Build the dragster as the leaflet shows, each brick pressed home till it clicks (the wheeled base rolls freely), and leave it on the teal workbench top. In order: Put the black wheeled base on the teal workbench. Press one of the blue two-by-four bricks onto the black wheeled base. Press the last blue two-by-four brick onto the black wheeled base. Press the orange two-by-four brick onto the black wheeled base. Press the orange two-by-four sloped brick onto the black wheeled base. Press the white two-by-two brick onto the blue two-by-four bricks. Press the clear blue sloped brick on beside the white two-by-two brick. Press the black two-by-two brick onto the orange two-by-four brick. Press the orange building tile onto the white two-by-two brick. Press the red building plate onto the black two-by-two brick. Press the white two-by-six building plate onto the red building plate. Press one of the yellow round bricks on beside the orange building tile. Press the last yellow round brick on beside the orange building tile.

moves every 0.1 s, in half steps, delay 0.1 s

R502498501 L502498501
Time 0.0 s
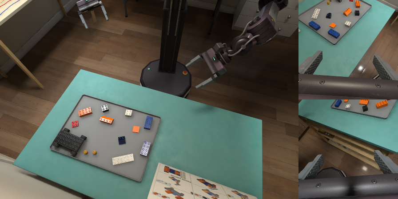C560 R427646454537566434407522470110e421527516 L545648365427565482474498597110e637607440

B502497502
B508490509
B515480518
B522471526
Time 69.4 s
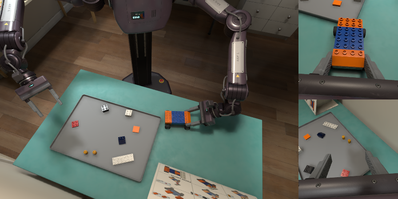C560 R400654326551564442425500434073e361591440 L545694336422562502503502600063e591613408

L505550510
hold
hold
L502524508501500498500
L500504504502500504510
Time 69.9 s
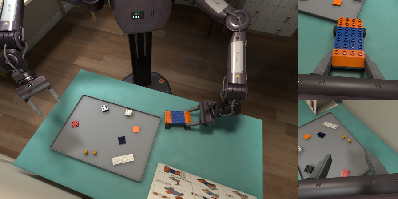C560 R400654326551564442425500434073e360591441 L545694336422562502503502600063e591613408

L500498504502500504509
L500498504502500501500
hold
L497494505
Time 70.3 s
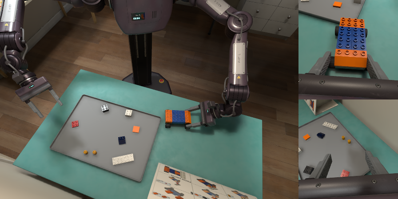C560 R400654325551564442425500434073e361590441 L545694336420560502503501600073e592614408

L500478504
L501462503
L502456504
L502458504
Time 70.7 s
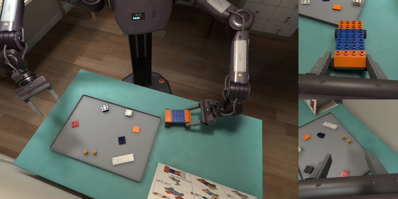C560 R400654325551564442425500434073e361590441 L545689336420560502503500600072e594610410

L501474503
hold
hold
L501500503500500500460
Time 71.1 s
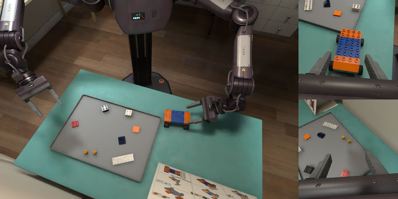C560 R400654325551564442425500434073e361590441 L545684337420560502503500600072e595608410

L502500504500500500460
L502498504499500502460
hold
hold
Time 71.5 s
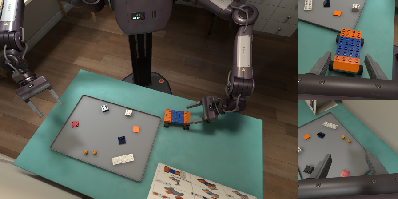C560 R400654325551564442425500434073e361590441 L545684337420560502503501600070e595608410

L501500503500500500460
L501500503500500500464
hold
hold
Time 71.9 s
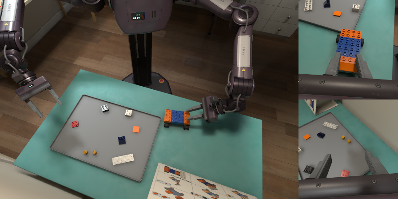C560 R400654325551564442425500434073e361590441 L545684337420560502503500600022e595608410

hold
L499500502
L493502503
L489506502
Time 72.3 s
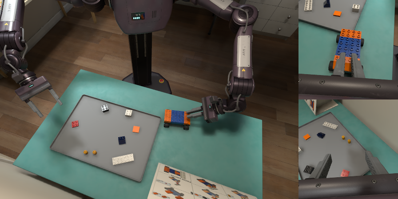C560 R400654325551564442425500434073e361590441 L544684336420560502503500600012e595608410

L493508503
L501512503
L504520505499500497500
L503528507499500494500
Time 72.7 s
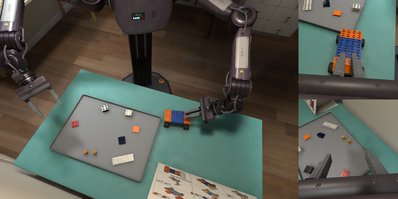C560 R400654325551564442425500434073e361590441 L543687337420560502503500600012e594610410

L505532508500500493500
L506534509
L506534509
hold
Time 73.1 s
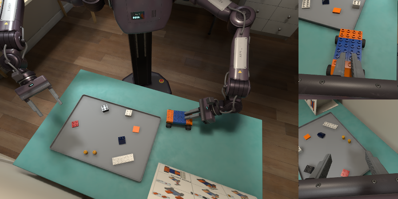C560 R400654326551564442425500434073e361590441 L543688337421561502504502600012e594610409

hold
hold
L505540510505500492500
L505544510504500491500
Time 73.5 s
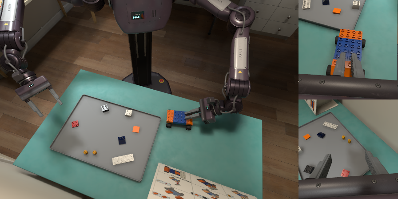C560 R400654326551564442425500434073e361591441 L543688337420561502504503600012e594610409

hold
L505544510505498492500
hold
hold
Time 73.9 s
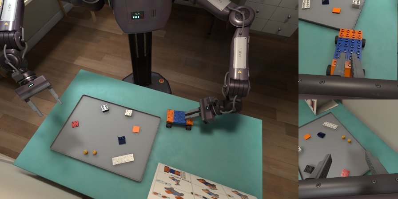C560 R400654326551564442425500434073e360591440 L543688337421561501504503600012e594610409

hold
hold
L502522508505500496500
L501500506506500499500
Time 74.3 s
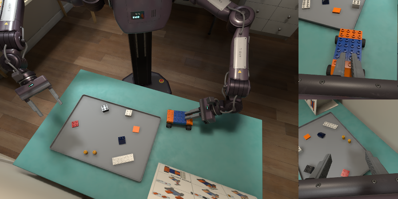C560 R400655326551564442424500434073e360591441 L544688337421561502504503600012e594610409

L498490506506500499500
L500484504502502497500
L502484504498502484500
L504492505498502470500
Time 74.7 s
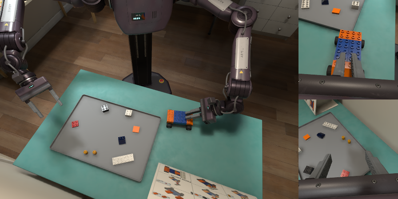C560 R400654325551564442425500434073e361590441 L544686337424565504506501600012e594607409

L508498503498504463500
L510502499498504463500
L510504499498504463500
L509504501497504465500
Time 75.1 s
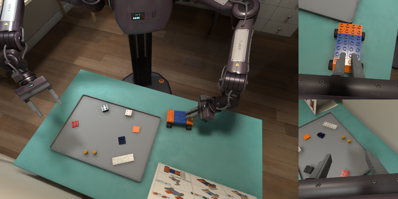C560 R400654325551564442425500434073e361590441 L545687337445583505508500600012e591598407

L509502501495504463500
L509502501495502463500
L507502500497502465500
L508504503497504467500
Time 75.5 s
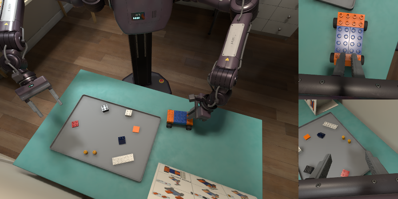C560 R400654325551564442425500434073e361590441 L547687336470595503511500599012e586591404

L506502502497502479500
L503500502498500492500
hold
hold
